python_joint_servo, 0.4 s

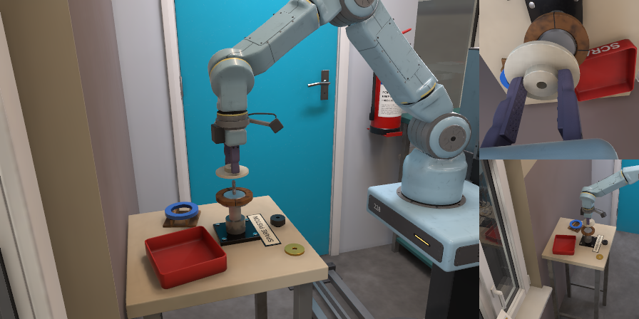R joints 9 34 20 90 -32 69 -8, 602 42 163, 0 0 -100, -8 100 0, 33. Torso joints 512. Camera 774 805 442, -22 -92 -32, -97 25 -4
arm.servo_j([0.157, 0.585, 0.355, 1.572, -0.556, 1.198, -0.146])
arm.gripper.move(0.033)
torso.move(0.512)

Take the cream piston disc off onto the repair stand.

arm.servo_j([0.286, 0.596, 0.347, 1.641, -0.536, 1.106, -0.233])
arm.gripper.move(0.025)
